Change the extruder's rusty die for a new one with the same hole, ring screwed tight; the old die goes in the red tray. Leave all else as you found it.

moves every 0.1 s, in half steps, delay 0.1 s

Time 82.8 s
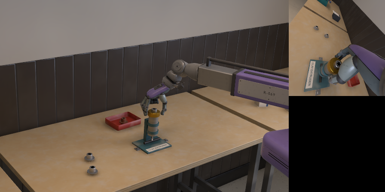C522 R521706714501600501401501487060t515510622i524585623m506585623r492531578l482532570e568654709

R503498500497382500500
R503498500497382500500
R503496500499382499500
R501496499499390499500t500503500i500499500m500497500
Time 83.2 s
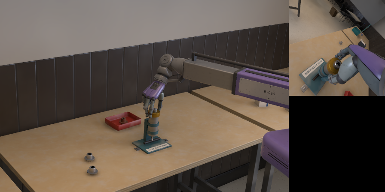C522 R521706714499600501448501414060t515510622i524585623m506585623r492531578l482532570e553654724

R501496499497410497500t500505500i500495500m500494500
R503496500497436497500i500492500
R503496500499466499500i500492500m500494500
Rt500497500i500498500m500495500
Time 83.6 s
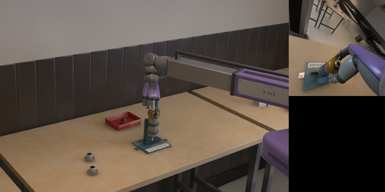C522 R521705714500600500508500400052t515513622i524581623m506580624r492531578l482532570e536654727

Rt500501499i500501500m500497499
Rt501520496i499492499m500489497r500499497l501500498
Rt503536489i498483497m499481493r500499496l502499496
R503498500500516500500t504542484i498479496m499476491r500499496
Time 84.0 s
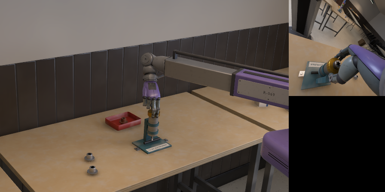C522 R521705714500600500513500401049t515514622i524578623m506578623r492531578l482532570e535654727

R503498500500536500500t504539486m499477492r500499496l502499496
R501498499500568500500i498479496m500476492r500499496l501499496
R501498499500596500500t503535488i498481497m500479494r500499496l501499496
R501498499500614500500t502530491i498485498m500482495r500499496l501499496
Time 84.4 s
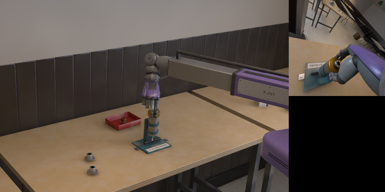C522 R521706714500600500491500400045t516517622i524577623m505577623r492530573l483531564e541654728

R503498500501618501500t501523494i499489499m500486497r500499496l501500496
R501498499501618501500t500516497i499492500m500489498r500499496
R501498499500616503500t500511498i499494500m501491498r500499496l500500498
R501498499500618503500t500509499i499495500m500492499r500499496l500500498
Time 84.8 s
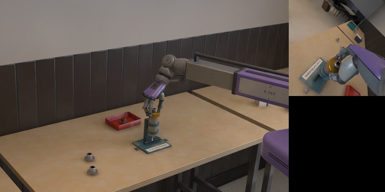C522 R521705714501600500423501437047t515516622i524577623m506577623r492528569l484530559e560654719

R503498500501618501500t501508499i499497500m500493499l500501499
R504498499503620500500t501510498r500501498
R504500499503618500500t502514497i499494499m500491497r500501498
R503500500503616500500t502515497i499493499m500489497
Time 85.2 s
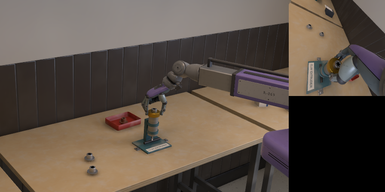C522 R521705714501600499401501512048t514515622i524578623m506577624r492528566l483531557e570654701

R503498500503618500500t502516497i499492499m500488497r500501497
R501498499503620500500t502523495i499488499m500484496
R501498499503618500500t502527493i499486498m500483495
R501498499501618499500t503527493
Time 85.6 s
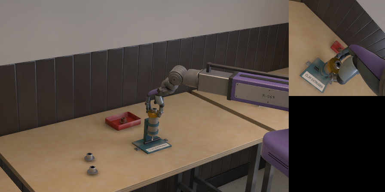C522 R521706715500600499439501580047t515515622i524577623m506577623r492529565l483531557e564654685

R503498500501620499500
R501498499503620497500t504526494i498488499
R501498499502620496500
R501498499500620497500t504524494i498489499m499485496
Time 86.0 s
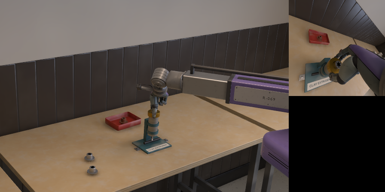C522 R522706715499600499515501599046t514515622i524577623m506577623r492529564l483531557e546654678

R501498499500618497500t503520496i498491499m500488497l501500500
R501498499500600497500t501508499i499496500m500495499r500500499l501500500
R501498499500578497500t499500500i501500500m501500500r500500501l500500501
R501498499499544499500t500499500i501500500m500501500r500500501l500500501
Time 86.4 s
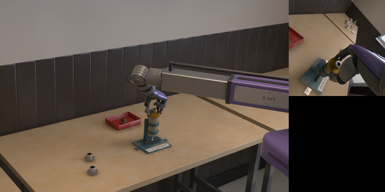C522 R522706715499600501580500560047t515515622i524577623m506577623r493529564l483531557e526655686

R501498499499514499500i500501500r499500500
R501498499499484499500t501499500m500501500r500500499
R501498499500462500500t501498500i499502500m500502500
R503498500500432500500t500494500i499507500m500506500r500500502l500500502
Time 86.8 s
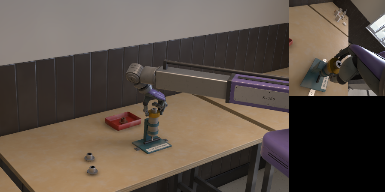C522 R522706715500600500588500548051t514514622i525579623m506579623r492529565l483531557e523655689

R503498500500404500500t500495500m500507500r499500503l500500505
R503498500500386500500t500498500m500504500r499501509l499500509
R501496499501384501500i500501500l500500505
R501496499501382501500r500502506l500500506
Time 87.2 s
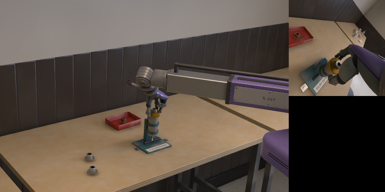C522 R521706715500600499548500588062t514509622i524586623m506586623r492529570l482531561e535655680

R503498500501380501500i500499500r500501503l500500505
R503498500500382503500r500501503l500501506
R503498500500382503500l500501502
R503496500500382503500r499501502l500501502
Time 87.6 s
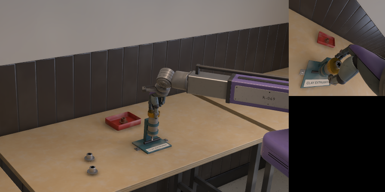C522 R521706715501600500480501598061t514509622i524585623m506586623r492531576l482531568e556654680

R503498500500382503500
R503498500500382503500
R501498501500384503500l500501501
R501496501499384501500
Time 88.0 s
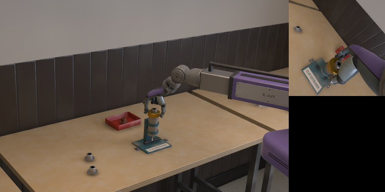C522 R521706714501600500410501544061t514509622i524585623m506586623r491532578l482532570e569654692

R501496501497384503500
R503496500497382503500
R503498500497382500500
R501498499497380500500
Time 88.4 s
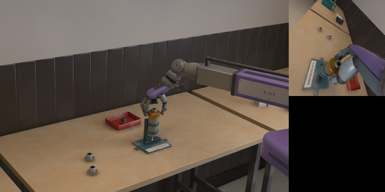C522 R521706714500600501405501469061t514510622i524585623m506586623r491532579l481532570e567654711

R500498500497380500500
R503496500497382500500
R503496500499384499500t501501500i500501500m500499500
R501496499499398499500t501505500i500498500m500495500
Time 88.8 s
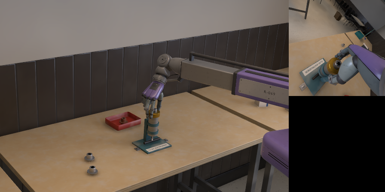C522 R521706714499600501457501410061t514510622i524585623m506586623r491532579l481532570e551655725

R503496500499422499500i500494500
R503496500497452497500t500504500i500491500m500495500
Rt500502500i500493500m500494500
Rt500497500i500499500
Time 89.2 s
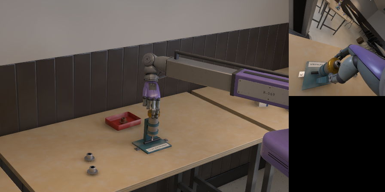C522 R521706714499600500511500401052t515513622i524580623m506581623r491532579l481532570e536655727

Rt500510499i499498500m500494499r500499498l501500499
Rt502527493i499490499m500486496r501499496l501499497
R503498500500508500500t504542485i498481497m499478492l502499496
R501498499501524501500i498480497m499478492r500499496l502499496
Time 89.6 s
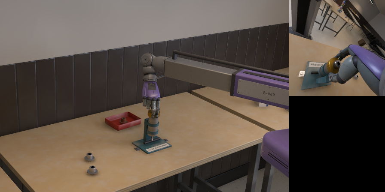C522 R521706714500600499513499401048t515515622i523578623m506578623r491531577l482532569e535655727

R503498497501550501500t503540485i498478496m499475492r500499496l502500496
R503498497500580500500t503536487i498480496m500478493r500499496l501499496
R501498499500600500500t502530491i499484498m500482495r500499496l501499496
R501498499500610500500t501523494i499489499m501486497r500499496l501499496
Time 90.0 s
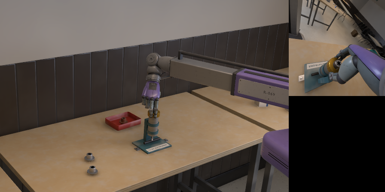C522 R521706714500600500482500402045t515516622i524577623m505576623r492530573l483531564e543655727

R503498500501612501500t501517496i499493499m501490497r500499496l501500496
R503498500501612501500t500512498i499496500m500492499r500499496
R503498500501610501500t501509499i499497500m500493499r500499496l500500498
R501498499501610501500i499496500r500500496l500501499
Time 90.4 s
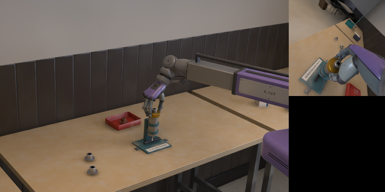C522 R521706714501600500420501440047t515515622i524578623m507577623r492529569l484530559e561655719

R503498500501610501500t501514498i499494500m500490498r500500496
R503498500501612501500t502518496i499493499m500489497
R504498499501614501500r500500497
R504498499503612500500t502516497m500490497
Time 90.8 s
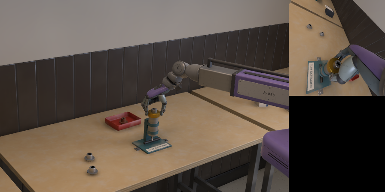C522 R521706715501600499400501501047t515515622i524577623m506577623r492529566l483531557e570655702

R503498497503612500500t502519496i499491499m499488497
R501498499503612500500t503524494i498488499m499484496
R501498499503610500500t503526494i498487499
R503498500501612499500
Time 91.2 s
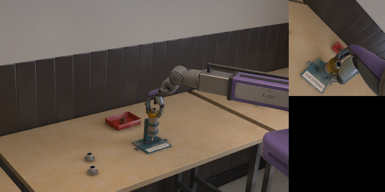C522 R521706715500600499436501577047t515516622i524578623m506577623r492529565l483531557e565655685

R503498500501612499500t503525494
R503498500500614497500t503523494i499489498m500486496
R501498499500610497500t503521495i499490499m500487497
R503498500500604497500t505519496i498491499m500488497
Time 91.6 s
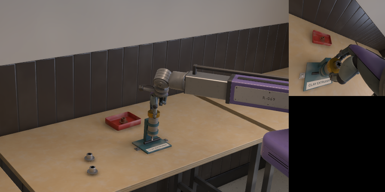C522 R521706715499600499505501600046t513516622i524577623m506577623r492529565l483531557e548655678

R504496499500596497500t509519496m500487497
R503496497500586497500t512518497i498492499
R501496499500574497500t513527493i498487498m499484495
R500496500499562499500t513540485i497479496m498476492l500500502
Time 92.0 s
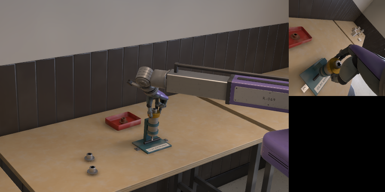C522 R522706715499600500565500576046t510516622i524577623m507577623r492529565l483531557e531655682

R499498501499550499500t516544482i497477496m499475491l500500501
R499496501500542500500t519545481i496475495m499474491
R500496503500530500500i496475494m499474490
R500496503499520501500t524543481l501500500
